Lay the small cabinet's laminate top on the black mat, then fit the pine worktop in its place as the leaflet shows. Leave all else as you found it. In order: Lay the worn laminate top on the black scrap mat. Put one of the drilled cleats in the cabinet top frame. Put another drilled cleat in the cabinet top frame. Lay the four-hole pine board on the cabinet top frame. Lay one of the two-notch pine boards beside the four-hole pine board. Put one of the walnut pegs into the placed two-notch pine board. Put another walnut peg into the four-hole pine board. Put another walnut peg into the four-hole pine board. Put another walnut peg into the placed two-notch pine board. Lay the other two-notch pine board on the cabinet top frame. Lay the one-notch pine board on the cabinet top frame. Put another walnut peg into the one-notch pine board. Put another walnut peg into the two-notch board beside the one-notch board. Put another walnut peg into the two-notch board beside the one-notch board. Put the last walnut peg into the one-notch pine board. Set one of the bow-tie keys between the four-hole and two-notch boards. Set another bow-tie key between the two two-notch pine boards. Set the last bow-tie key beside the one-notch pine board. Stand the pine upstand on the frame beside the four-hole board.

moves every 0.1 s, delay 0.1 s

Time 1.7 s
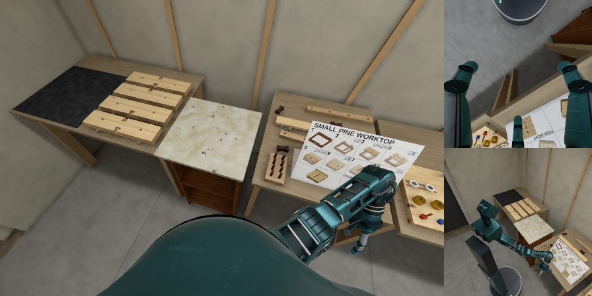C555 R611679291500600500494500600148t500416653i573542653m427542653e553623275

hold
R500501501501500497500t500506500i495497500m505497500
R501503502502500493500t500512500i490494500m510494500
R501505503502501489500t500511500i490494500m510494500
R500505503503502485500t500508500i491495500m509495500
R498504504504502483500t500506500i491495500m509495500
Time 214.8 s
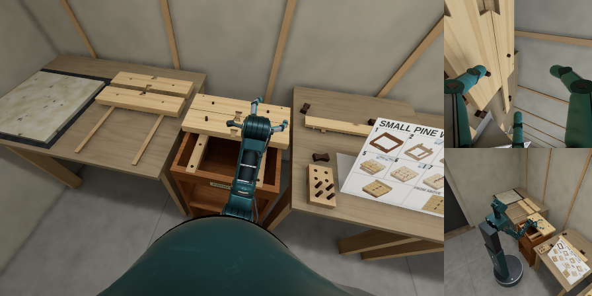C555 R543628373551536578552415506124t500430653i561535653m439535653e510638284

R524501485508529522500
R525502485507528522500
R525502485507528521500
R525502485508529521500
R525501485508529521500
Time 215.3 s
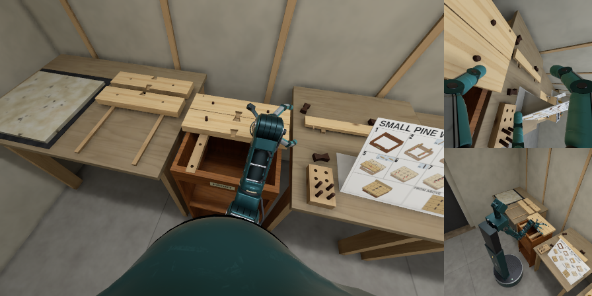C555 R557629364569552551572444460124t500430653i561535653m439535653e514637284

R525502485508528522500
R525502485508528521500
R526503484508528521500
R526502484509529521500
R525502484509529521500
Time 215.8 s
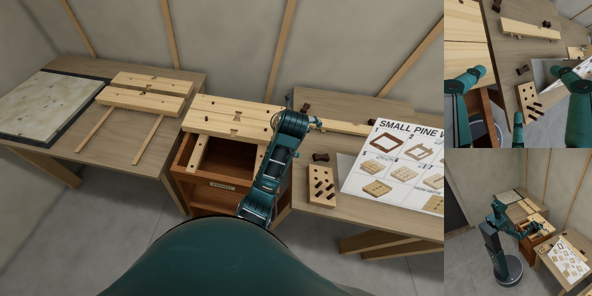C555 R571631355563574524554481418124t500430653i561535653m439535653e522634287

R525502484508528521500
R526503483508528521500
R526502483509528521500
R526502483509528521500
R526502483509528521500
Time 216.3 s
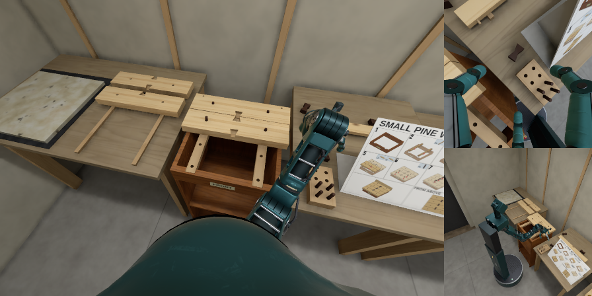C555 R584633345537592510506509401124t500430653i561535653m439535653e533629287

R524503483508527520500
R521503485508525518500
R516501489506519513500
R510501493504512508500
R505501496502507504500
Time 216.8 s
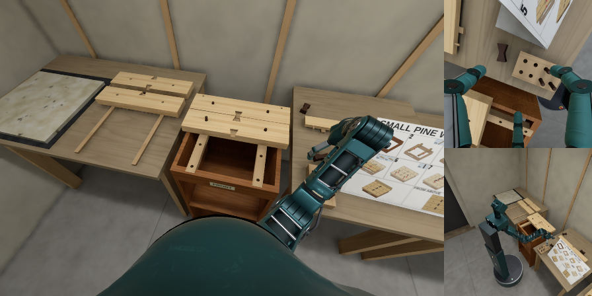C555 R594634338510599513459516410124t500430653i561535653m439535653e544625283

R502500498501504502500
R501499499
hold
hold
B497500503
B489500514
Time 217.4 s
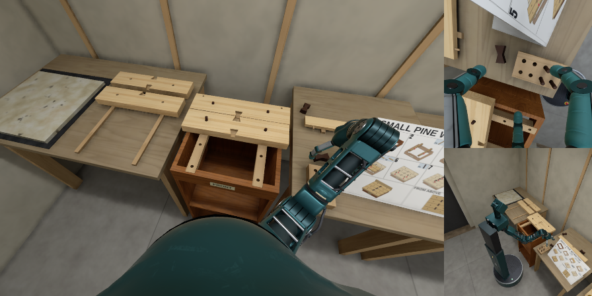C555 R596634337508599514454516413124t500430653i561535653m439535653e545624282

B477499529
B465499543
R498498496 B456498553
R499498497 B450497563
B446497568
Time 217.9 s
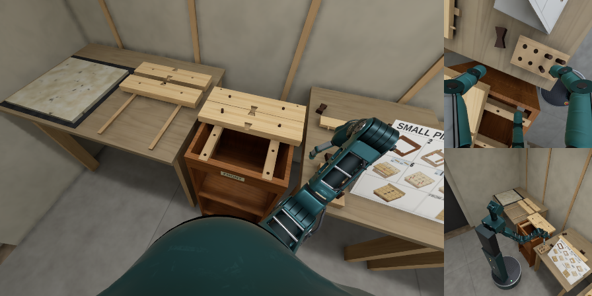C555 R595634337508599514454516413124t500430653i561535653m439535653e546624282

R500501501 B445497568
B446497568
B451497563
B458498553
R501501501 B468499540
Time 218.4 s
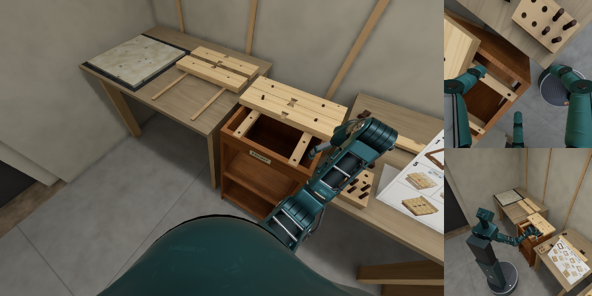C555 R595634338508599514454516413124t500430653i561535653m439535653e545625283

R502501502 B479499526
B491499513
R501501502 B503500507
B513500512
B522500522
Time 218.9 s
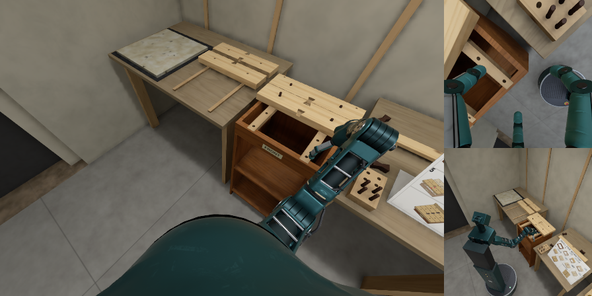C555 R595634337508599514454516413124t500430653i561535653m439535653e545625283

R499501503 B531501533
B540501543
B547502549
B553502555
B559503560
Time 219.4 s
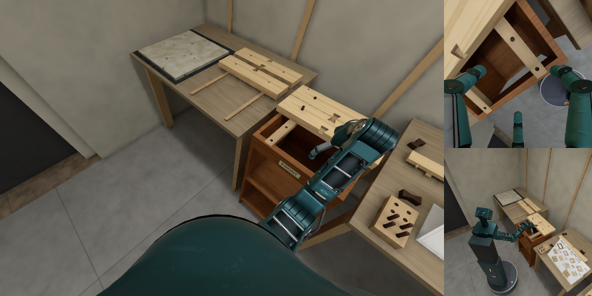C555 R595634337508599514454516413124t500430653i561535653m439535653e545625283

R498500501 B564504564
B566504567
B568505568
B569505569
B568505566
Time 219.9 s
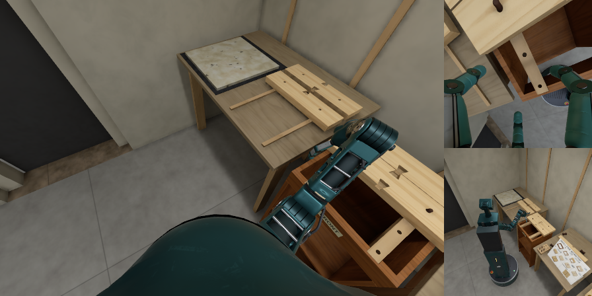C555 R595634337508599514454516413124t500430653i561535653m439535653e545625282

B565504563
B562504560
B558504556
B552503550
B544502541
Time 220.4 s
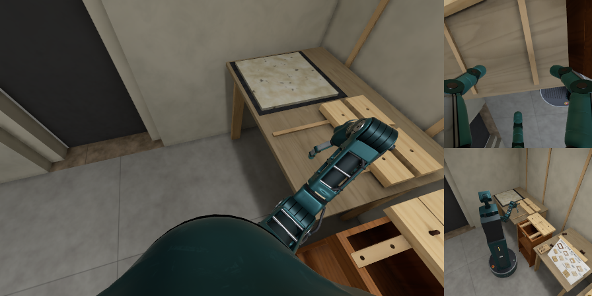C555 R595634337508599514454516413124t500430653i561535653m439535653e545625282

R501499498 B536502534
B528502527
B519501518
R501499497 B509501507
hold
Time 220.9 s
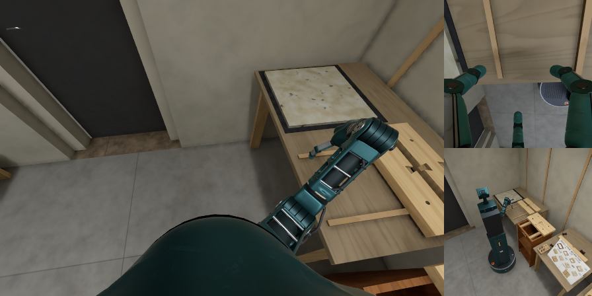C555 R595634337508599514454516413124t500430653i561535653m439535653e545624281

hold
hold
hold
hold
hold
